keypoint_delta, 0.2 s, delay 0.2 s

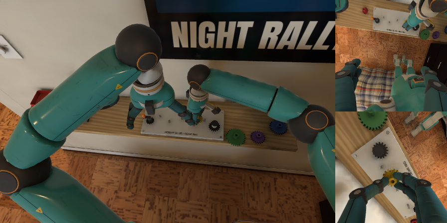R 31 729 418, -2 100 2, -61 0 -79, 7, tips 0 -12 144, 12 12 145, -12 13 145. L -72 469 261, 0 100 0, 100 0 -6, 126, tips 0 75 145, 12 -74 147, -12 -74 147. Camera 1663, -10 85 52, 99 11 0

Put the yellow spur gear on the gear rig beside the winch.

R487511498494500496505500506t500506498i500497499m500494498 L500500500
